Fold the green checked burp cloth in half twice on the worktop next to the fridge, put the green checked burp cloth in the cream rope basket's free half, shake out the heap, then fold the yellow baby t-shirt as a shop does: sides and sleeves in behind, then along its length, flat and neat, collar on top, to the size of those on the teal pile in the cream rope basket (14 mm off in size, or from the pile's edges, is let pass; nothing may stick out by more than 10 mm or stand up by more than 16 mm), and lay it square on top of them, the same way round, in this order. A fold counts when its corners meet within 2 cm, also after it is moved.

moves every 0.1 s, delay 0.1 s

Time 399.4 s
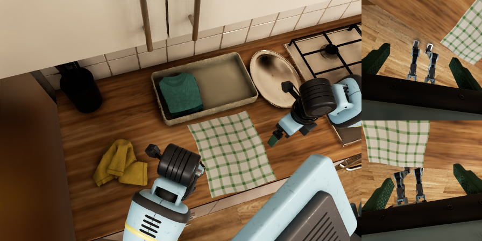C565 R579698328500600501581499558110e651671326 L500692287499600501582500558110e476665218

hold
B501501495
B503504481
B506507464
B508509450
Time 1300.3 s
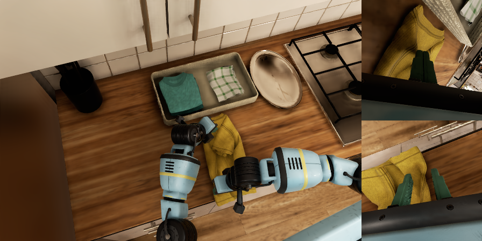C565 R534745293479598495405479478035e622682291 L535754357556572542557431543000e498725258

R500500500
hold
hold
hold
L500501500
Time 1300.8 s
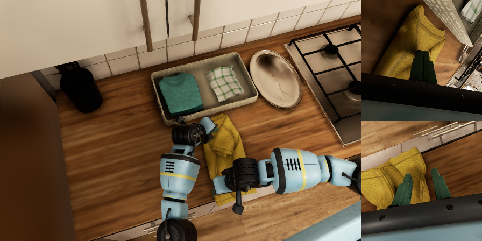C565 R534746293479598495405479478035e622683291 L535755357556572542557431543000e498725258

L500502500
L500502500
L500502500
L500502500
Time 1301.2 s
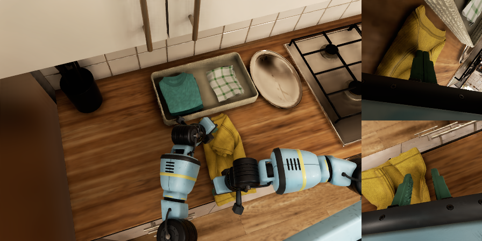C565 R534746293479598495405479478035e622683291 L535755357556572542557431543000e498725258

L500502500
hold
L500502500
hold
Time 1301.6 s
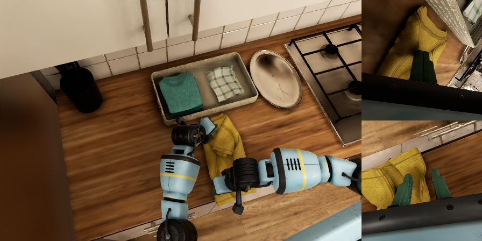C565 R534746293479598495405479478035e622683291 L535756357556572542557431543000e498726258

L500502500
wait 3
L500502501
hold
hold
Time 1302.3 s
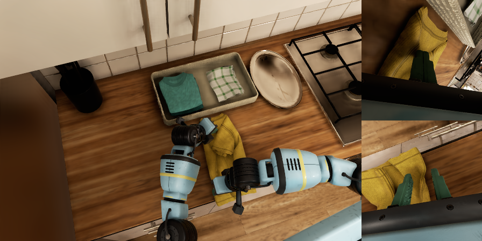C565 R534746293479598495405479478035e622683291 L535756357556572542557430543000e498726258

R498503500501500498500
R497506500501499496500
R495509499501499494500
R496511499501499493500 L500502500
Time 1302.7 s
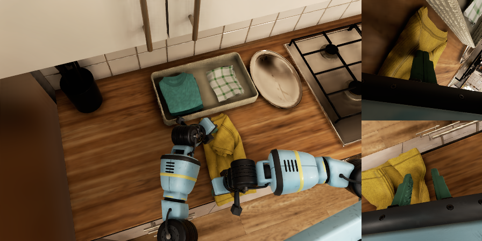C565 R533747293482598496404482477035e619683290 L535756357556572542557430543000e498726258

R497512500502498493500
R498512500502498493497
R499512500501499495500
R500512500
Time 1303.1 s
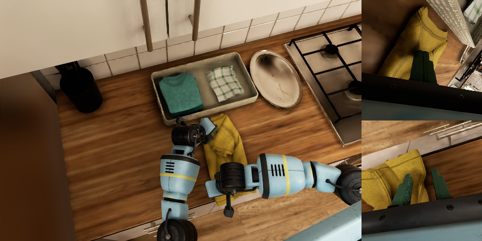C565 R532752292493600498403493475032e612686287 L535756357556572542557430543000e498726258

R501511501501500499500
R500510501
R499508500500500500500
R500506500
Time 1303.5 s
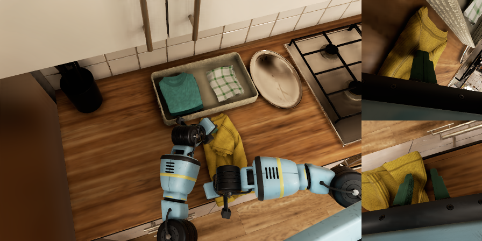C565 R532757293495600499403495475032e610688287 L535756357556572542557430543000e498726258

hold
hold
R500500500500500500493
hold
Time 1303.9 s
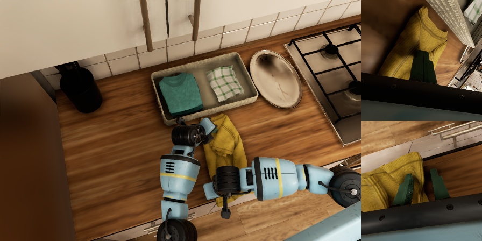C565 R532758293495600499403495475032e610689287 L535756357556572542557430543000e498726258

hold
hold
R500500500500500500493
hold
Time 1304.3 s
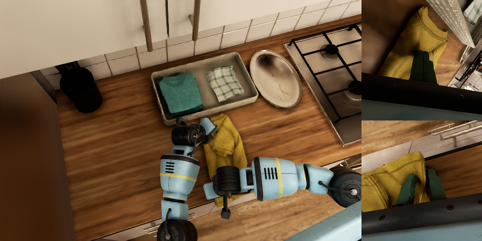C565 R532758292495600499403495475025e610689287 L535756357556572542557430543000e498726258

R500500500500500500492
hold
hold
hold
R499500501500500500496
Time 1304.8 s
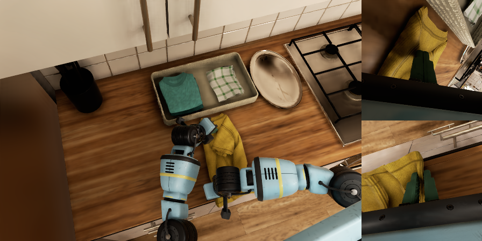C565 R532758292495600499403495475010e610689287 L535756357556572542557430543000e498726258

hold
hold
R500500500500500500497
hold
